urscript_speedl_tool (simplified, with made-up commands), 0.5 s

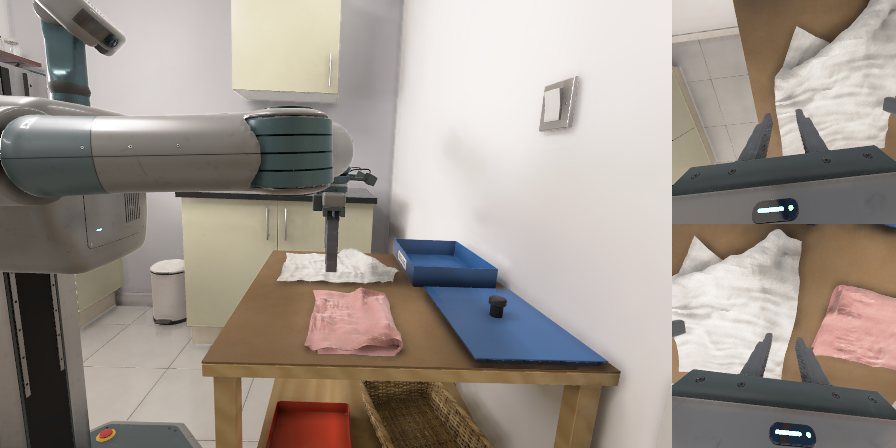R -4 232 764, 0 100 0, 5 0 -100, 44. L -13 232 975, 0 100 0, 4 0 -100, 44. Base. Camera 278, 1 18 98, 100 -4 0

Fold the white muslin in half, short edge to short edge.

right: speedl(in_tool([-0.004, -0.001, 0.055, 0.00, -0.01, 0.03]), a=5)
right: rq_move(196)
left: speedl(in_tool([-0.002, -0.001, 0.055, 0.00, 0.01, 0.02]), a=5)
left: rq_move(197)
set_base([0.000, 0.000, 0.000])
